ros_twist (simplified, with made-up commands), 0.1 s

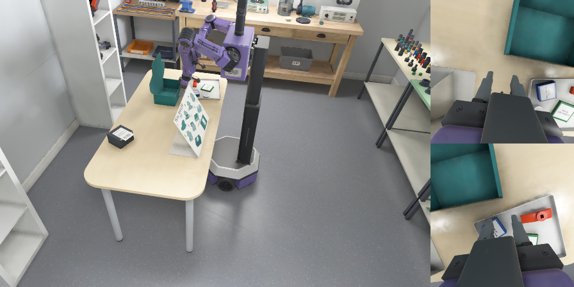R 412 -99 132, 26 1 -97, 3 -100 0, 40. L 402 142 132, 25 1 -97, 4 -100 0, 40. Base. Camera -129 1954 1315, 11 -74 -66, -98 -19 6

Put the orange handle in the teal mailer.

right_twist: {linear: {x: -0.013, y: -0.106, z: -0.008}, angular: {x: -0.07, y: 0.21, z: 1.40}}
right_gripper: {position: 0.053}
left_twist: {linear: {x: 0.000, y: 0.000, z: 0.000}, angular: {x: 0.00, y: 0.00, z: 0.00}}
left_gripper: {position: 0.040}
cmd_vel: {linear: {x: 0.000, y: 0.000}, angular: {z: 0.00}}
